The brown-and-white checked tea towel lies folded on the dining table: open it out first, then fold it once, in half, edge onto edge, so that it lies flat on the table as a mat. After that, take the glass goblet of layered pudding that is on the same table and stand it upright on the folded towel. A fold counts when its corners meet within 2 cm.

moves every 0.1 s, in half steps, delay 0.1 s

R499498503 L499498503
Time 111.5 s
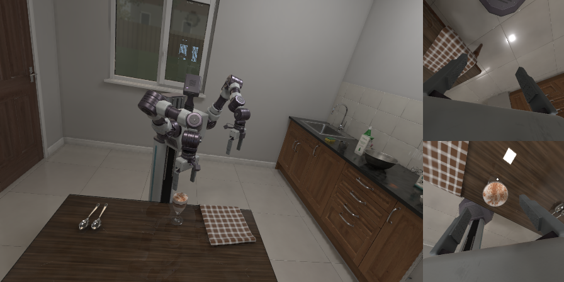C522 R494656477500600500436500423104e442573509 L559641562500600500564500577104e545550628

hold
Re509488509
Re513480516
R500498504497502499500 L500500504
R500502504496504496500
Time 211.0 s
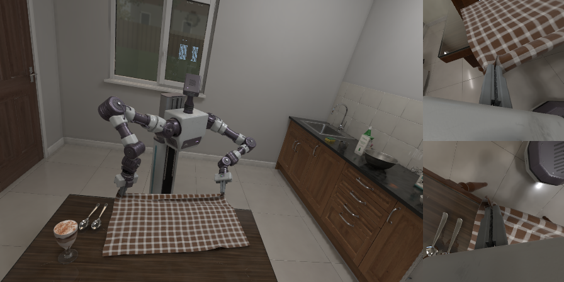C522 R413709507479598505567510573002e393591520 L554707540501549413413544524002e600660650

hold
hold
L496498511
R498498505503500501500 L492498524
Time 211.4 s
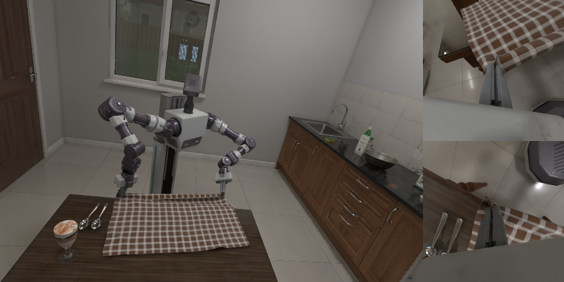C522 R413709507479598505567510573002e394591520 L555707540501549413413544524002e600660650

R498490501501500502500 L493492521497500499500
R501478493496500502500 L499482503492502497500
R504458480493498504500 L506462477489502496500
R504440469491498504500 L511446459488500495500
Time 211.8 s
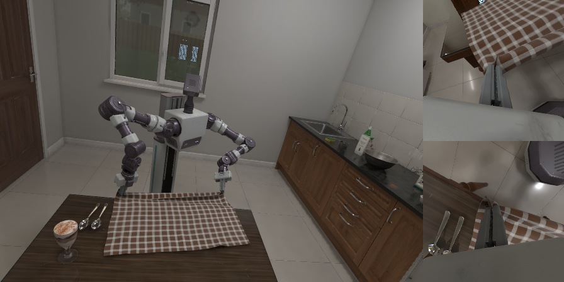C522 R413707506479598505567511573002e394590520 L554705542500547412414545523002e600661653

R507426456491498504500 L512428447488500495500e511460454
R509416446490500503500 L513416442488500495500e512448447
R511412441488498504500 L514406439488498495500e511442445
R513412436483496506500 L516408438488498495500e506442445
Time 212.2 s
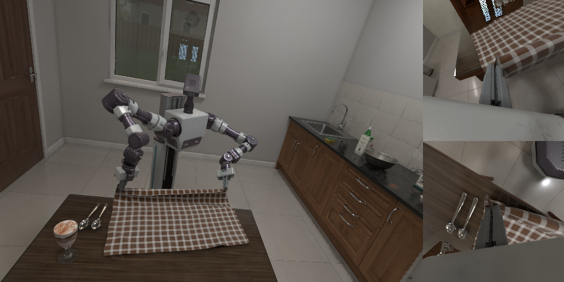C522 R414692496476597498566518573002e396582524 L556690531502539408415550520002e601655645

R513414428478496509500 L518410433488498495500e504440445
R516420425478496509500 L518418428488498495500e496450442
R517430418478496509500 L519426421488496495500e489464438
R521440407476496510500e550476484 L522434411488496495500e484474437
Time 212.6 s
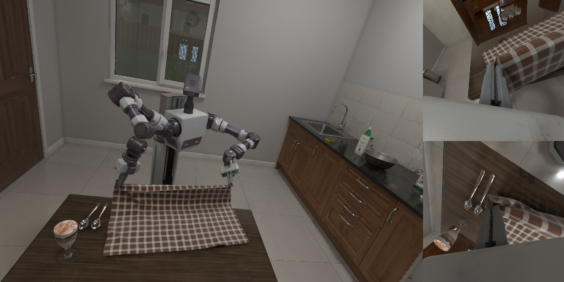C522 R417675481470594484563531571002e402573527 L559673517505532405417554514002e601644634

R521462400477496507500e553492471 L526456404491496496500e479482430
R524482396479496506500 L527478402497496499500
R522514402480494505500 L526510404502494499500
R525538407480494505500 L528536408504494500500
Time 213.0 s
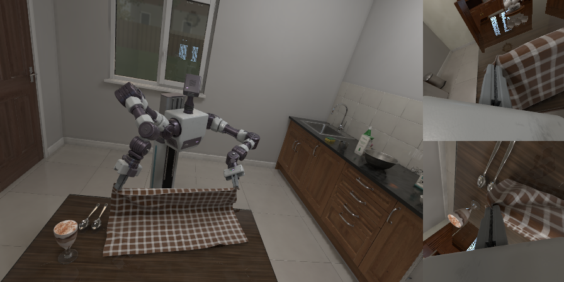C522 R421669461466589470559545567002e411571522 L563666497508528404418556510002e597639621

R522560415480496505500 L528562417504494500500
R521572422479496506500 L528576426504494500500
R518576433480496505500 L522580437504494500500
R516572443480494505500 L519580448507492501500
